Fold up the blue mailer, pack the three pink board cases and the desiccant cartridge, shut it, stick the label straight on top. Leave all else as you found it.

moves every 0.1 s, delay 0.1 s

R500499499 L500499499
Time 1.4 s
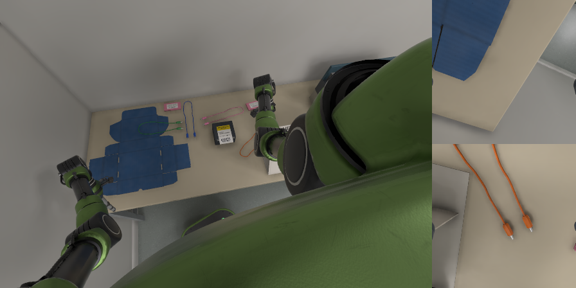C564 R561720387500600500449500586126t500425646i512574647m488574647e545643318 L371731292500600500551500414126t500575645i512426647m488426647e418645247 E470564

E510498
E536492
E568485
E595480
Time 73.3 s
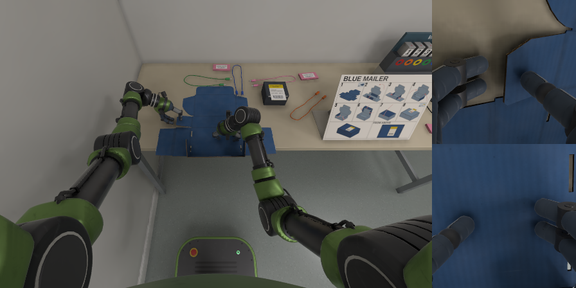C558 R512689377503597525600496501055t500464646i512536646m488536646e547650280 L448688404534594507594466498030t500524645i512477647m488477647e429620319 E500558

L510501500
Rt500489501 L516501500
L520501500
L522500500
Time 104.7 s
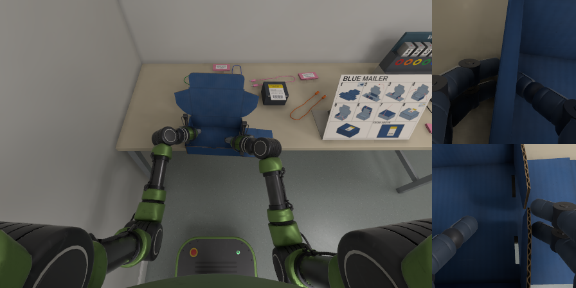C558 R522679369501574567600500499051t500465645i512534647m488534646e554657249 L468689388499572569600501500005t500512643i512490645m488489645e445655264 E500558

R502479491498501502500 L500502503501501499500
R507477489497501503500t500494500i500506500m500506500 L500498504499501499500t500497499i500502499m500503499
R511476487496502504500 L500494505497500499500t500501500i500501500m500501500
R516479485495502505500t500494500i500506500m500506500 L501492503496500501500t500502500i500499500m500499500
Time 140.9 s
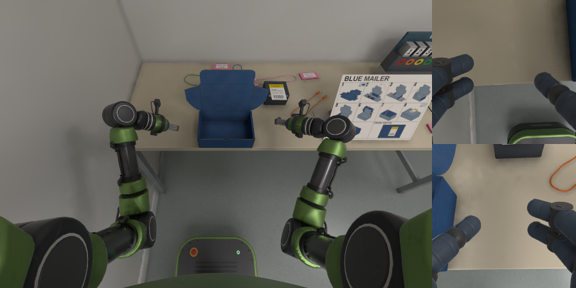C558 R577650372497564577600497506043t500470645i512529647m488529647e564655262 L445656365500586551599508486055t500537646i512465647m488464647e440654269 E500558

R570467468512497493500t500499500i500501500
R570468468512497492500
R566469469512497492500
R548477476
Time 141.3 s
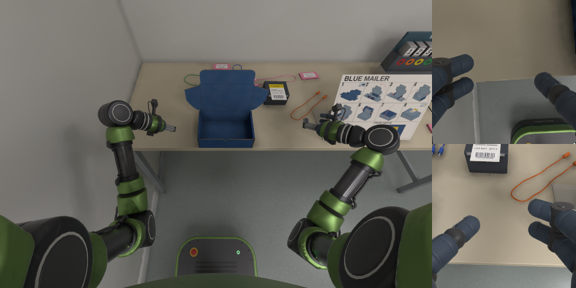C558 R599640362499554584599488509044t500469645i512530647m488530647e570654262 L444655365500587550599508486055t500537646i512465647m488464647e440654269 E500558

R528486486505499496500
hold
hold
L499499499
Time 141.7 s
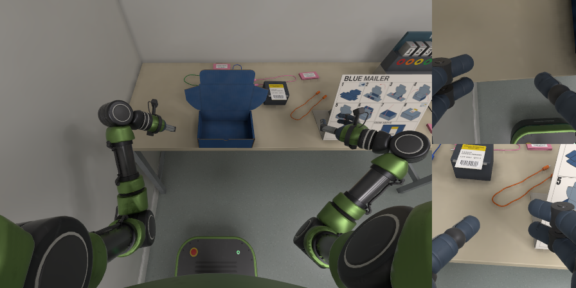C558 R606636359499550587598485510044t500469645i512530647m488530647e572654262 L444656365500587550599508486055t500537646i512465647m488464647e440654269 E500558

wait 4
L500499499
hold
hold
B502500500
B506501500
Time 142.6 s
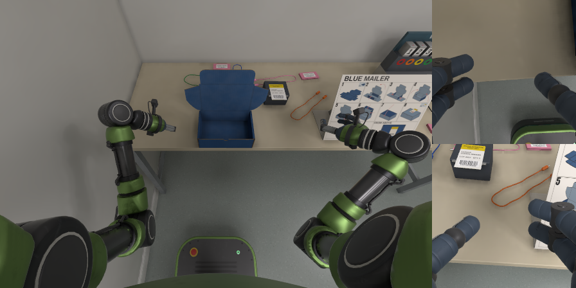C558 R606636359500550587598485509044t500469645i512530647m488530647e573654262 L444655365500587550599508486055t500537646i512465647m488464647e440653269 E500558

B514502500
B522502500
B530503500
B537504500
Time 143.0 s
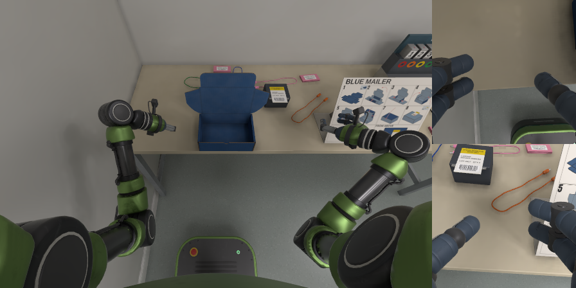C558 R606636360500550587598485509044t500469645i512530647m488530647e573654263 L444655366500587550599509486055t500537646i512465647m488464647e440654270 E500558

B543505500
B548505499
B553506499
B558506500
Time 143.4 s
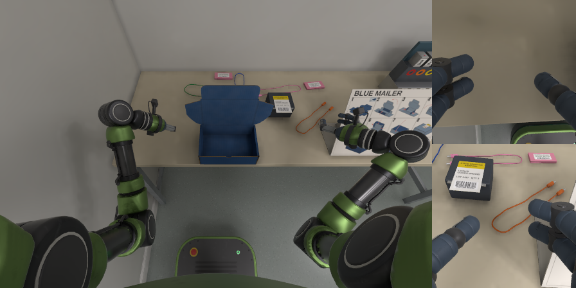C558 R606636360500550587598485509044t500469645i512530647m488530647e573654263 L444655365500587550599509486055t500537646i512465647m488464647e440653270 E500558

B561507500
B564507500
B565507499
B566507500
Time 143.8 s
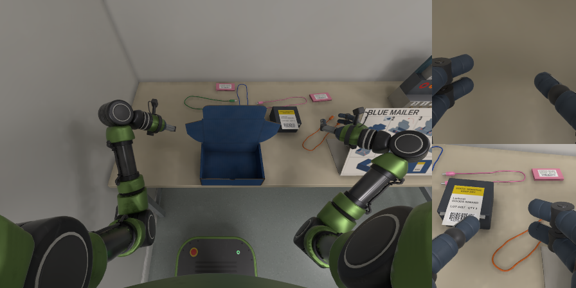C558 R606636360500550587598485509044t500469645i512530647m488530647e573654262 L444655365500587550599508486055t500537646i512465647m488464647e440653269 E500558

B565507500
B565507500
B562507499
B559507499
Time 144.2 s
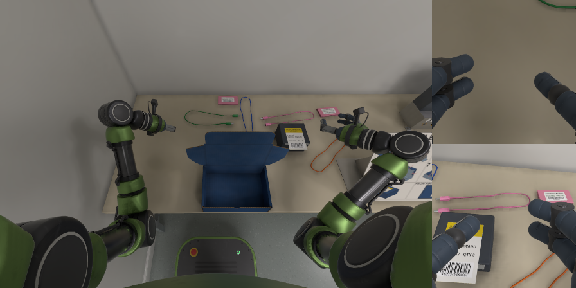C558 R606637359500550587598485509044t500469645i512530647m488530647e573654262 L444655365500587550599508486055t500537646i512465647m488464647e440653269 E500558

B555506500
B551505500
B545505500
B539505500
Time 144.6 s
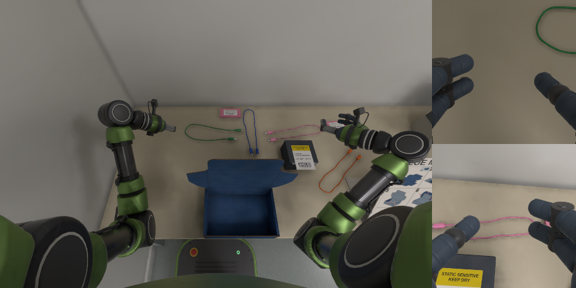C558 R606637359500550586598485509044t500469645i512530647m488530647e573654261 L444655364500587550599508486055t500537646i512465647m488464647e440653268 E500558

B532504500
B525503500
B518502500
B510501500
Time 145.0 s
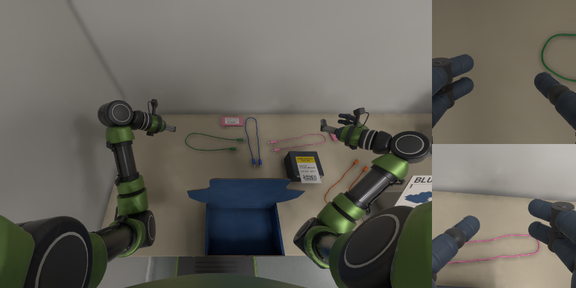C558 R606636359500550586598485509044t500469645i512530647m488530647e573654261 L444655364500587550599508486055t500537646i512465647m488464647e440653268 E500558

hold
hold
hold
hold
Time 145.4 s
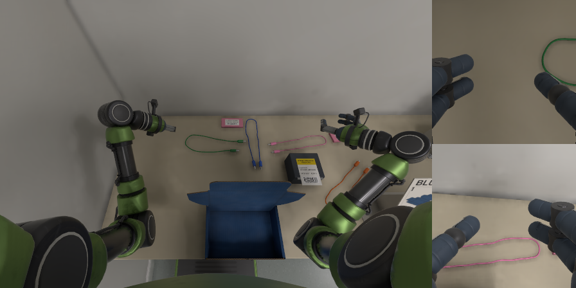C558 R606636359500550587598485509044t500469645i512530647m488530647e572654262 L444655365500587550599509486055t500537646i512465647m488464647e440654269 E500558

hold
R509508505493509506500t500498500i500502500m500502500 L513511508499499499500t500503500i500496500m500497500
R519515509486518511500t500496500i500504500m500504500 L526521514497498498500t500504500m500496500
R528522513480527516500 L539527519496498497500t500506500i500494500m500494500
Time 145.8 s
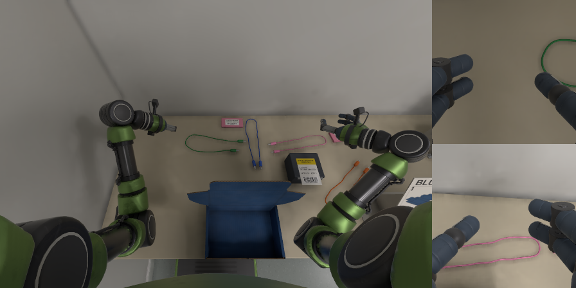C558 R608638360503555584599489504047t500467645i512531647m488531647e573653263 L447658367500587549599508486059t500539646i512462647m488462647e441653269 E500558

R532526515478530518500t500496500i500504500m500504500 L545527522495498497500t500503500i500497500m500496500
R533527516478532518500t500497500i500503500m500503500 L546524522496498497500t500506500i500493500m500493500
R533527517479532518500t500496500i500504500m500504500 L546520522496497497500t500504500i500496500m500496500
R534527517479533517500m500504500 L543516521496497497500t500507500i500493500m500493500
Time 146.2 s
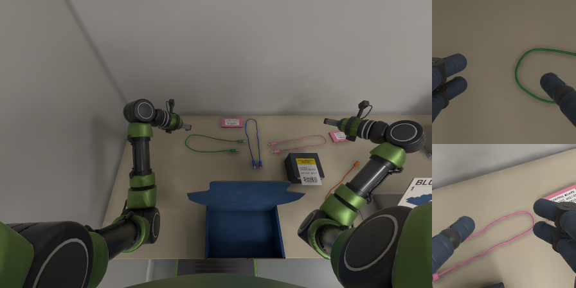C558 R618647365515574565596505472055t500463645i512535647m488535647e577651269 L461666374501590544599504489071t500545646i512456647m488456647e444652273 E500558

R535528517480534517500t500496500i500504500m500504500 L541511520495497497500t500504500i500496500m500496500
R536529517480534517500i500504500m500504500 L538508519495498498500t500507500i500493500m500493500
R536530518481535517500t500496500i500504500m500504500 L536504518496498498500t500504500i500496500m500496500
R538531519482535516500t500496500i500504500m500504500 L532502517496498498500t500507500i500493500m500493500
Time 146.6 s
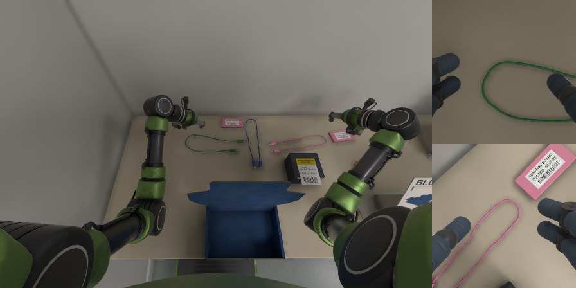C558 R629657370519590540578512438063t500459645i512540647m488540647e583646277 L473669380502592539600501491084t500551646i512450647m488450647e447650279 E500558

R539531519483536515500t500496500i500504500m500504500 L529500516496498498500t500504500m500496500
R540532519484537514500t500496500i500504500m500504500 L525499516496498499500t500507500i500492500m500493500
R541533519485537513500t500496500i500504500m500504500 L523498515496498499500t500504500i500495500
R542535520486538512500t500496500i500504500m500504500 L521498515496498499500t500507500i500493500m500493500
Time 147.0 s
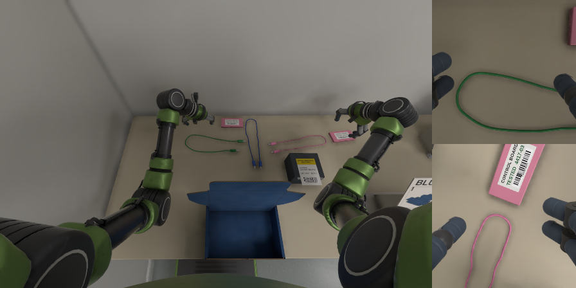C558 R642668376514598516546508412072t500455645i512544647m488544647e590639287 L482669385503594535600500494097t500558646i512443647m488444647e450647286 E500558

R541534519487537511500 L521497515496498499500
R530525514491528507500 L521498514496498500500t500507500i500494500m500493500
R518514507 L523499514496498500500
L527502514496498500500t500506500i500494500m500493500
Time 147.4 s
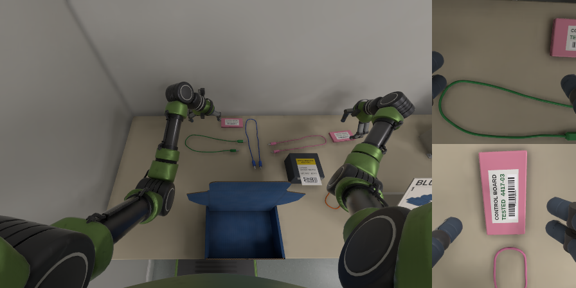C558 R652677380507600501515500401077t500452645i512546647m488546647e596629295 L489669390502595531600499496111t500565646i512437647m488436647e453643292 E500558

L532504515496498500500t500505500i500495500
R499499499 L541508516t500506500i500494500m500494500
L550511517497499500500i500495500
L561516517497499501500t500505500i500495500m500495500
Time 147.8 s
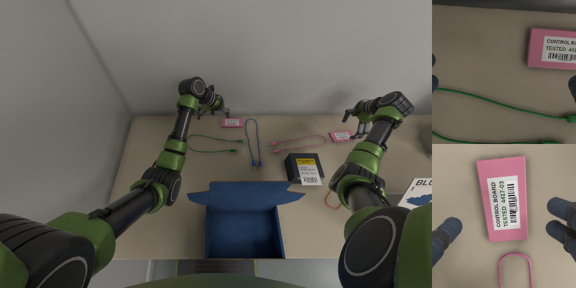C558 R653677381507600501513500401077t500452645i512546647m488547647e597629296 L500671395501596527600499498125t500572646i512429647m488429647e459637299 E500558

L565518517497499501500
L551514512
hold
L511502501
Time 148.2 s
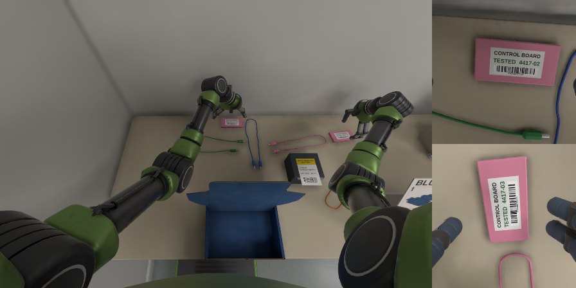C558 R653677381507600501513500401077t500452645i512546647m488547647e596629295 L517676399500597524600501499126t500575646i512426647m488426647e468629305 E500558

hold
hold
hold
R499520499 L499520499t500497500i500503500m500503500
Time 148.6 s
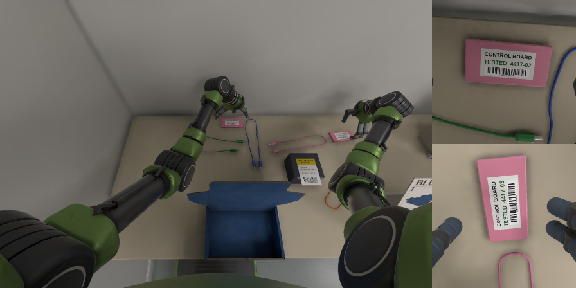C558 R653677381507600501513500401077t500452645i512546647m488547647e597629296 L518676400500597524600500499126t500575646i512426647m488426647e469629306 E500558

R498538498t500503500i500498500m500497500 L499537499t500496502i500503501m500503501
R497544497t500504500i500497500 L499543498t500497500i500502500m500503500
R498535498t500503500 L499534499t500497501i500501500m500502500
R499519498t500504500i500497500m500497500 L499520499t500494501i500505501m500505501
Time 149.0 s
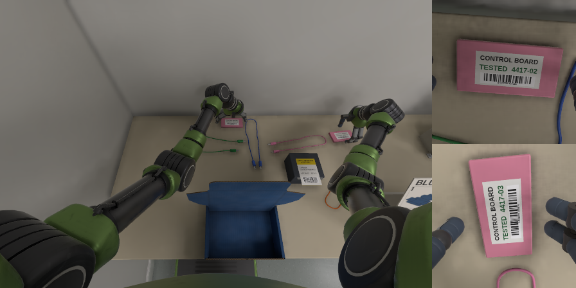C558 R652689380507600501513500401072t500455645i512544647m488544647e596630295 L518687400500597524600500499124t500571647i512429648m488430647e468629305 E500558

Rt500499500i500499500m500499500 Lt500501500i500499500m500499500
Rt500499500 Lt500497501i500502501m500502501
R499501499t500504500i500496500m500496500 Lt500502499i500499499m500499499
Rt500512500i500488500m500488500 Lt500497500i500503500m500503500
